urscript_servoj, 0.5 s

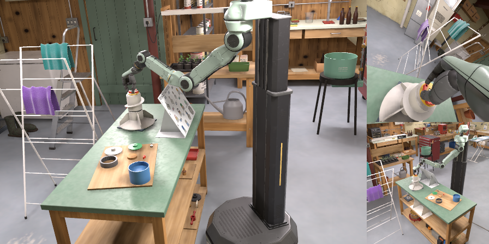R joints 49 44 74 -1 -79 1, 591 -566 261, 2 -3 -100, 64 -77 4, 12, tips 19 34 149, 21 75 151, 8 54 78, -13 50 69. Torso joints 704. Base. Camera 888 1737 982, -25 -89 -39, -95 30 -7
servoj([0.8576, 0.7756, 1.2959, -0.0153, -1.3845, 0.0163])
rq_move(229)
set_thumb([0.019, 0.034, 0.149])
set_index([0.021, 0.075, 0.151])
set_middle([0.008, 0.054, 0.078])
set_ring([-0.013, 0.050, 0.069])
set_torso([0.704])
set_base([0.000, 0.000, 0.0000])

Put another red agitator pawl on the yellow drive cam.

rq_move(214)
set_thumb([0.020, 0.027, 0.149])
set_index([0.020, 0.081, 0.151])
set_middle([0.008, 0.053, 0.079])
set_ring([-0.013, 0.050, 0.070])
set_base([0.000, 0.000, 0.0001])
